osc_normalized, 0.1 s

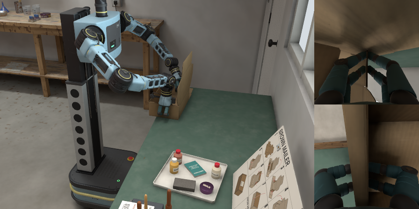R 433 -110 767, -4 -3 -100, 5 100 -3, 4, tips 19 -12 106, 19 8 102, -19 8 102, -19 -12 104. L 488 186 789, 50 -55 -67, 72 69 -2, 0, tips 18 7 129, 19 -5 130, -19 -6 130, -19 6 131. Base. Camera 768 -1582 1619, -22 86 -46, 97 25 1

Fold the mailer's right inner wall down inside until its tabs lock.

[-0.001, -0.002, 0.017, 0.000, 0.000, 0.000, 1.00, 0.000, 0.000, 0.000, 0.000, 0.000, 0.000, 0.000, 0.000, 0.000, 0.000, 0.000, 0.000, 0.000, 0.000, 0.000, 0.000, 0.000, 0.000, 0.99, 0.000, 0.000, 0.000, 0.000, 0.000, 0.000, 0.000, 0.000, 0.000, 0.000, 0.000, 0.000, 0.000, 0.000, 0.000]
